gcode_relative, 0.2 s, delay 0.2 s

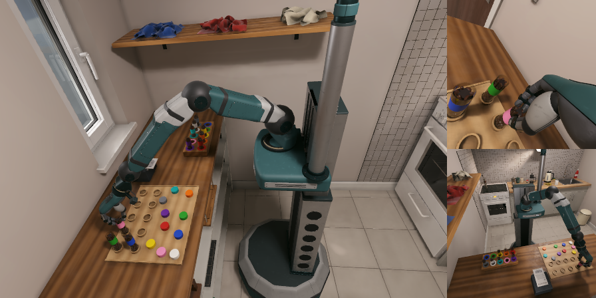R 679 313 100, 0 0 -100, 90 43 0, 20, tips 15 28 124, 21 64 125, 4 63 126. Base. Camera 118 817 870, 16 -76 -62, -99 -13 -10

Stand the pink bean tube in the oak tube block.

G91 G1 X0.1 Y0.2 Z8.9 A0.0 B0.0 C0.0 S5.7
